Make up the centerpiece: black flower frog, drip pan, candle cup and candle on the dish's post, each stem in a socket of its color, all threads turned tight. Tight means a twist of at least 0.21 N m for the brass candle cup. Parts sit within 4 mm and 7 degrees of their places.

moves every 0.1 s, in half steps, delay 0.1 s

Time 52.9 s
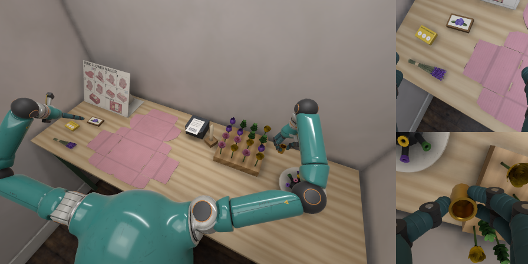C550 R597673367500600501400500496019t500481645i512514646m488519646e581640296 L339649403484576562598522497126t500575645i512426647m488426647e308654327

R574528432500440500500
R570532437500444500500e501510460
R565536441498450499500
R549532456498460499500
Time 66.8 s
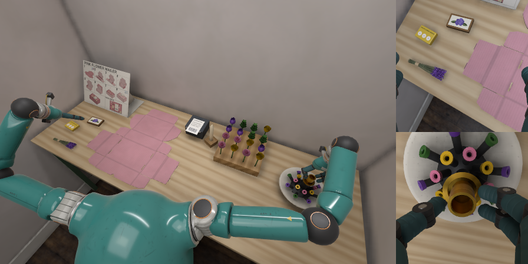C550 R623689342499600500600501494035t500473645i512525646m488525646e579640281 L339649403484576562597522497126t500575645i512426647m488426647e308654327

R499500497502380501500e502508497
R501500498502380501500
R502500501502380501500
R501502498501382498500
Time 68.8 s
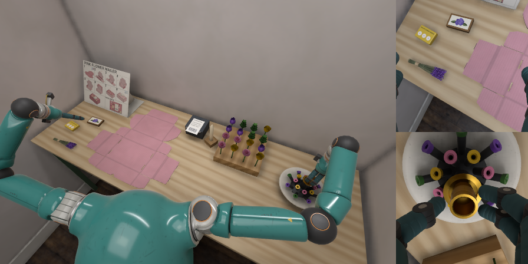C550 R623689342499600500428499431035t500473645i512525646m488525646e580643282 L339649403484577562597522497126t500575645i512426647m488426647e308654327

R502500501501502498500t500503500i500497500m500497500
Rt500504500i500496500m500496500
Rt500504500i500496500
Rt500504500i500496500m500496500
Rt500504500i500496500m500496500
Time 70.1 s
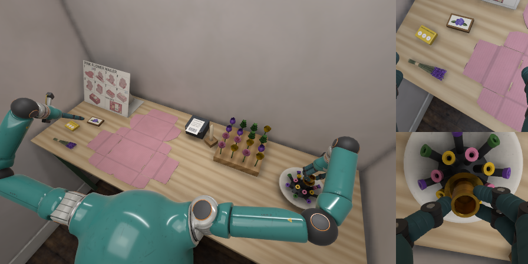C550 R624689341500600501403500525021t500482645i512519646m488520646e580642281 L339649403484576562598522497126t500575645i512426647m488426647e308654327

R503498499500620500500t500521489i500480492m500482493
R503498499500620500500t500522489i500479492m500481493
R503498499500622500500e502502501
R503498499498622499500
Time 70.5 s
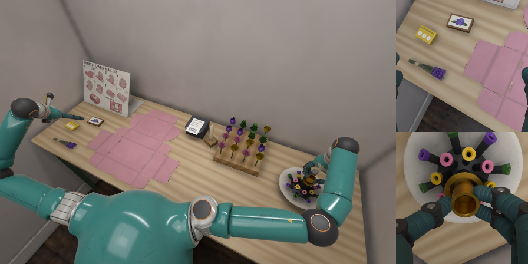C550 R623689341500600501457499590020t500483644i512519646m488520646e579641281 L339649403484576562598522497126t500575645i512426647m488426647e308654327

R503498499498622499500
R503498499500620500500
R504498501500620500500
R503498499500622500500e502500501
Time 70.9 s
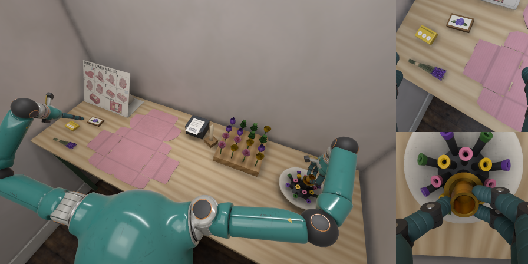C550 R623689341500600501543500590020t500482644i512518646m488519646e579641280 L339650403484577562598522497126t500575645i512426647m488426647e308654327

R503498499498622499500
R504498498498622499500
R504498498500620500500
R504498498500620500500t500524489i500482493m500484494
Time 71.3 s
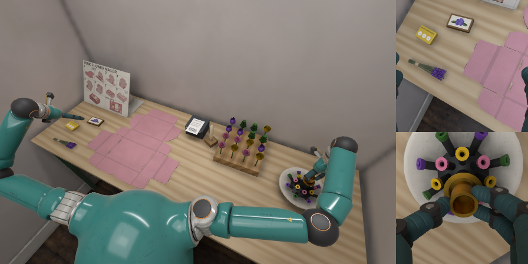C550 R622690342500600500599500513020t500481644i512518646m488518646e579640280 L339649403484577562597522497126t500575645i512426647m488426647e308654327

R504498498500622500500e502500504
R503498499498620499500
R504498498498622499500
R504498498499620502500
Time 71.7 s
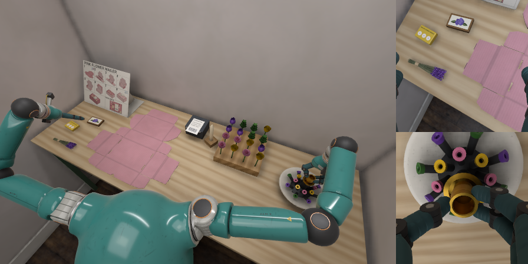C550 R622690342500600501580500440020t500481645i512518646m488518646e579639281 L339650403484577562598522497126t500575645i512426647m488426647e308654327

R504498498500620500500e501500503
R504498498500622500500
R503498499500612500500
R503498499500572500500
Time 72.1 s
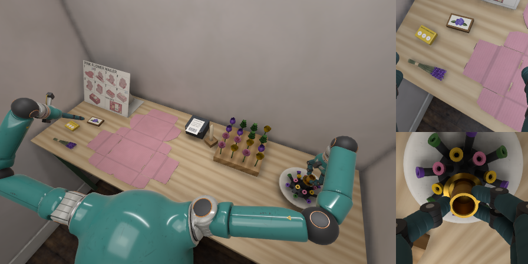C550 R623690342500600501504501400020t500481645i512518646m488518646e579639281 L339650403484577562597522497126t500575645i512426647m488426647e308654327

R501498498500526500500
R501498498500506500500
hold
hold
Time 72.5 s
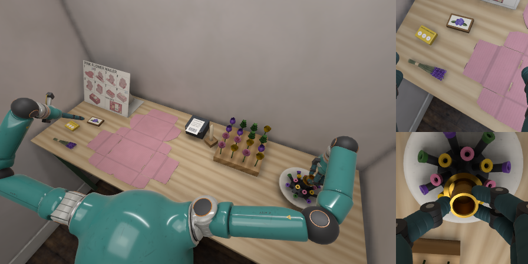C550 R623690342500600501472501404020t500482645i512518646m488519646e579638281 L339649403484577562597522497126t500575645i512426647m488426647e308654327

R501496498t500518492i500486495m500487496
Rt500506498i500495499m500496499
Rt500499500i500501500m500501500
R501496498500492500500t500498500i500502500m500502500
R501498498500450500500t500497500i500503500m500503500
R498502499500406500500t500497500i500504500m500504500
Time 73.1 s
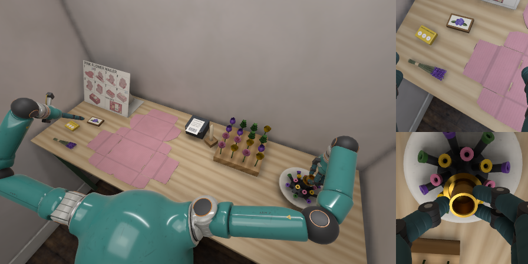C550 R623689342500600501478501402025t500478645i512520646m488521646e579638282 L339649403484576562597522497126t500575645i512426647m488426647e308654327

R498502499500384500500e502508497
R498500499500380500500
R498500499502380501500
R498502499500380500500t500499500i500502500
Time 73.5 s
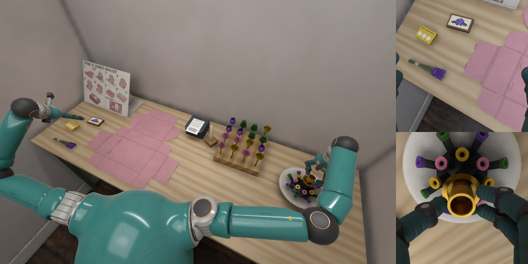C550 R623689342500600500549500413031t500476645i512523647m488524646e579639281 L339649403484576562597522497126t500575645i512426647m488426647e308654327

R499500497501380498500
R499500497503378499500e503510495
R501500498502380501500t500499500
R503500499500380500500m500501500
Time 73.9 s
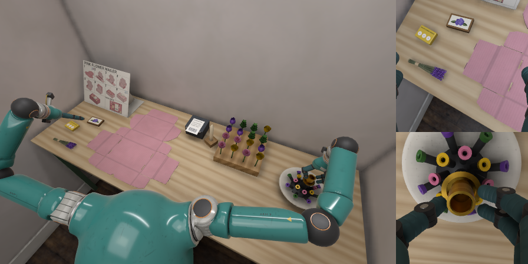C550 R623689341500600501599500483033t500475645i512525647m488524646e579640280 L339649403484577562598522497126t500575645i512426647m488426647e308654327

R501500498500380500500t500499500
R501500498500380500500t500499500
R503500499500380500500
R502500501501378498500i500501500
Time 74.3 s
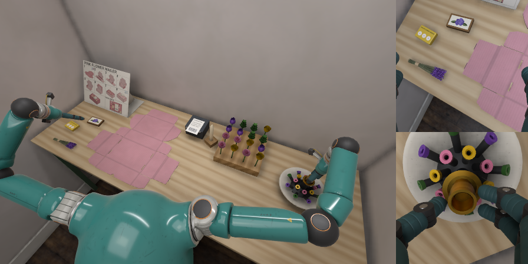C550 R623689341500600501576500565034t500474645i512525647m488525646e579640280 L339649403484577562597522497126t500575645i512426647m488426647e308654327

R502500501501380498500e503508499
R502500501500380500500
R502500501500378500500
R502500501500380500500
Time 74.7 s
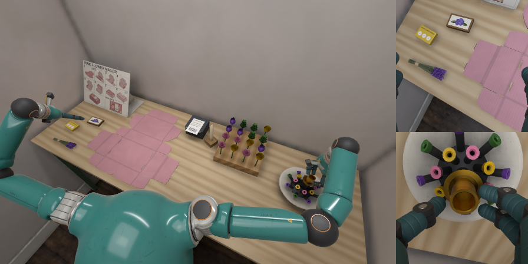C550 R624689341500600501498499600035t500474645i512526647m488525646e580641281 L339649403484577562597522497126t500575645i512426647m488426647e308654327

R502500501500380500500
R501500503500380500500e502506504
R501500503500380500500
R499500502502380501500
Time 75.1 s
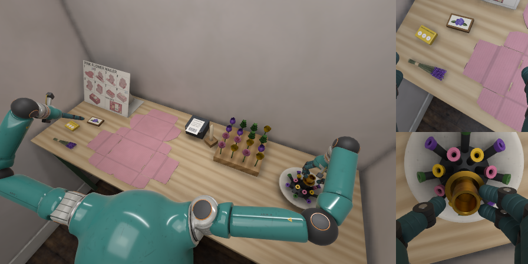C550 R624689341500600500421500561035t500474645i512526647m488525646e580642281 L339649403484577562597522497126t500575645i512426647m488426647e308654327

R499500502502380501500
R499500502501380498500
R498500503501380498500e503508499
R497500501500388500500
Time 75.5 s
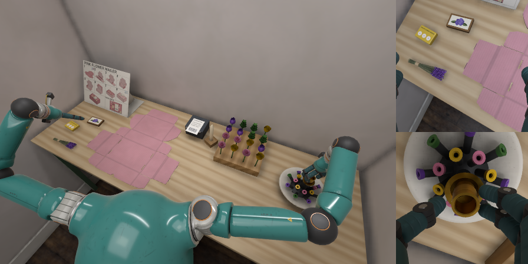C550 R624689342500600501403500477035t500474645i512526647m488525646e580642282 L339649403484576562597522497126t500575645i512426647m488426647e308654327

R500500500500428500500
R500502500500472500500
R500500500
hold
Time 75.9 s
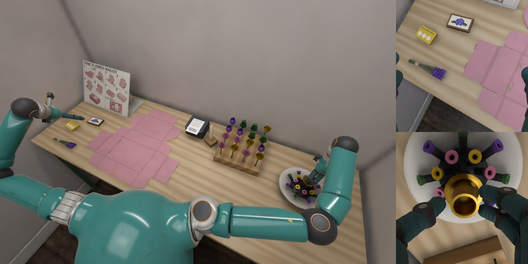C550 R623689342500600501428500430035t500474645i512526647m488525646e580643282 L339649403484576562597522497126t500575645i512426647m488426647e308654327

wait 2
Rt500504500i500495500m500495500
R497500501
Rt500504500i500495500m500495500
R500500500t500504500i500495500m500495500
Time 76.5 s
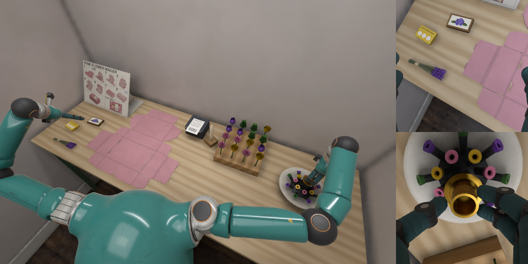C550 R623689342500600501428500430029t500476645i512523647m488522647e580643281 L339649403484577562597522497126t500575645i512426647m488426647e308654327

Rt500504500i500495500m500495500
R500500500500508500500t500504500i500495500m500500499
R502500501499548502500t500504499i500496499m500496499
R503500499499592502500t500514495i500489496m500488496
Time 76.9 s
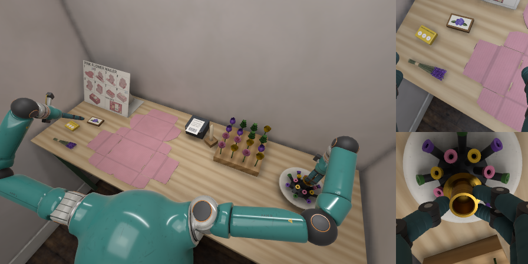C550 R623689342500600501427500432023t500479646i512519647m488520647e580643281 L339649403484577562598522497126t500575645i512426647m488426647e308654327

R503500499498616499500t500518492i500486494m500484494
R503500499498620499500t500518492i500485494m500484494
R503500499498620499500t500520491i500483493m500482493e500502500
R503500499500620500500t500522489i500481492m500480492
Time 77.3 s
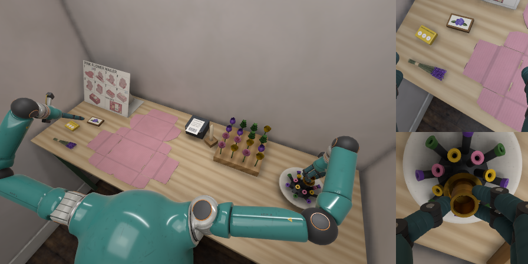C550 R623690342499600500400499502020t500482645i512518647m488519646e580641282 L339649403484577562598522497126t500575645i512426647m488426647e308654327

R503500499500620500500t500523489i500480492m500479492
R503500499498620499500
R503498499498620499500e498502496
R503498499498620499500
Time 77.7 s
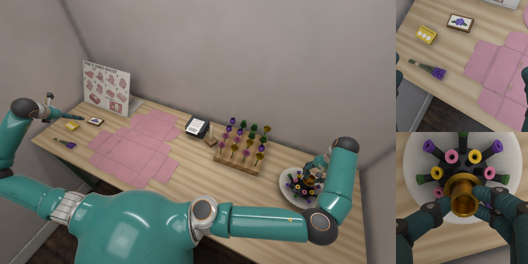C550 R623690341499600500438499578020t500482645i512518647m488519646e580641281 L339649403484576562598522497126t500575645i512426647m488426647e308654327

R503500499498622499500
R503500499498622499500
R501498498499620497500
R501500498498620499500e499500497
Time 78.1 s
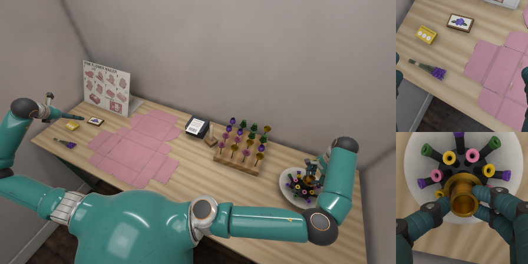C550 R623690341499600500532500595020t500482645i512518646m488518646e579640281 L339649403484577562598522497126t500575645i512426647m488426647e308654327

R503500499500622500500
R503498499500622500500
R501498498498620499500
R501498498497620501500e499498502
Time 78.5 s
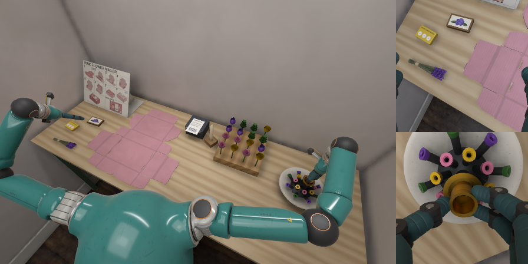C550 R622690341500600501589500545020t500481645i512517646m488518646e579640281 L339649403484576562598522497126t500575645i512426647m488426647e308654327

R501498498498622499500
R501498498498620499500
R501498498500620500500e500500500
R503498499500622500500
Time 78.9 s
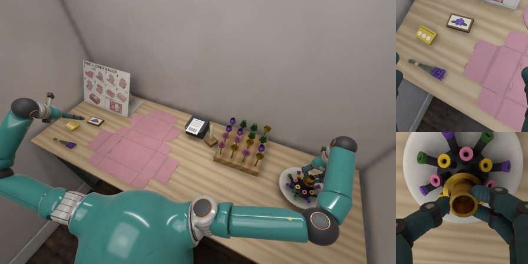C550 R622690342500600500592500460020t500481645i512517646m488518646e579639281 L339649403484577562597522497126t500575645i512426647m488426647e308654327

R503498499500622500500
R501498498500622500500
R503498499500620500500
R503498499499612502500e502502504
